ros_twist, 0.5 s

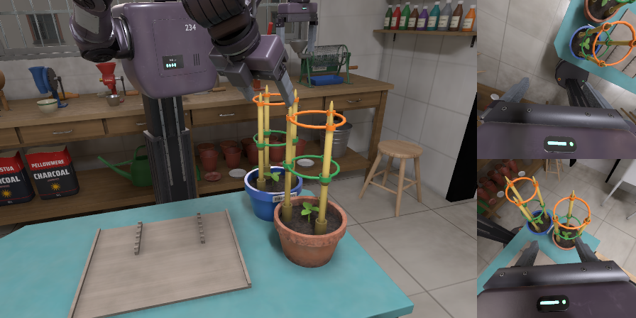R 621 -53 1198, -22 61 -76, 94 34 0, 73. L 354 268 1239, 0 0 -100, 0 -100 0, 110. Base. Camera 1044 -395 1324, -76 49 -42, 56 83 -4

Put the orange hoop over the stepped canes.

right_twist: {linear: {x: 0.008, y: -0.021, z: 0.006}, angular: {x: 0.01, y: 0.01, z: 0.00}}
right_gripper: {position: 0.110}
left_twist: {linear: {x: 0.000, y: 0.000, z: 0.000}, angular: {x: 0.00, y: 0.00, z: 0.00}}
left_gripper: {position: 0.110}
cmd_vel: {linear: {x: 0.000, y: 0.000}, angular: {z: 0.000}}
